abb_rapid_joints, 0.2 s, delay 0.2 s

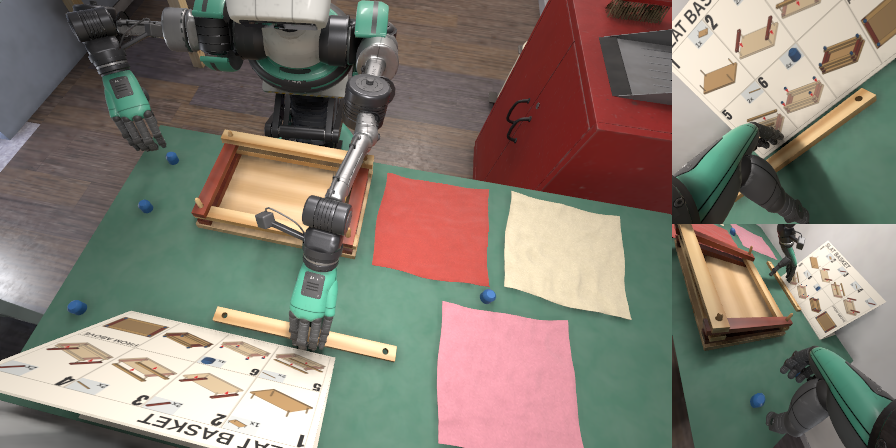R joints 140 85 -80 123 104 -81 13, 490 -263 905, -2 0 -100, 87 50 -2, 59, tips 14 10 124, 21 84 125, 4 84 125, -13 85 122, -28 87 109. L joints 127 3 -85 16 84 -65 5, 842 132 844, 0 0 -100, -99 14 0, 96, tips 15 12 123, 21 -106 124, 4 -106 126, -13 -107 122, -28 -104 102. Torso joints 42. Base. Camera 1012 198 1511, -48 -4 -88, -10 99 1
T_ROB_R: MoveAbsJ [139.7,84.6,-79.5,123.4,103.8,-81.2,13.3], vmax, fine, tool0;
T_ROB_R: g_MoveTo 59.1;
T_ROB_R: Set_thumb [14.4,9.8,124.4];
T_ROB_R: Set_index [21.4,83.9,125.4];
T_ROB_R: Set_middle [3.8,83.9,125.3];
T_ROB_R: Set_ring [-12.6,84.5,121.9];
T_ROB_R: Set_little [-27.8,87.1,109.2];
T_ROB_L: MoveAbsJ [126.7,2.7,-85.2,15.6,84.3,-64.8,5.4], vmax, fine, tool0;
T_ROB_L: g_MoveTo 96.0;
T_ROB_L: Set_thumb [14.6,12.3,122.8];
T_ROB_L: Set_index [21.3,-105.8,124.1];
T_ROB_L: Set_middle [3.9,-106.4,125.5];
T_ROB_L: Set_ring [-12.9,-107.0,121.8];
T_ROB_L: Set_little [-28.1,-104.2,102.3];
Set_torso [41.6];
Set_base [0.0,0.0,0.0];

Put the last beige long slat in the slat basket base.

T_ROB_R: g_MoveTo 59.4;
T_ROB_R: Set_thumb [14.5,9.5,124.3];
T_ROB_R: Set_index [21.4,84.1,125.4];
T_ROB_R: Set_middle [3.8,83.3,125.4];
T_ROB_R: Set_ring [-12.5,84.4,121.9];
T_ROB_R: Set_little [-27.7,86.6,109.2];
T_ROB_L: MoveAbsJ [126.4,4.2,-85.5,18.4,84.0,-64.8,6.9], vmax, fine, tool0;
T_ROB_L: g_MoveTo 95.6;
T_ROB_L: Set_thumb [14.6,12.4,122.8];
T_ROB_L: Set_index [21.3,-105.9,124.5];
T_ROB_L: Set_middle [3.9,-106.3,125.5];
T_ROB_L: Set_ring [-12.9,-106.9,121.8];
T_ROB_L: Set_little [-28.4,-104.4,102.9];
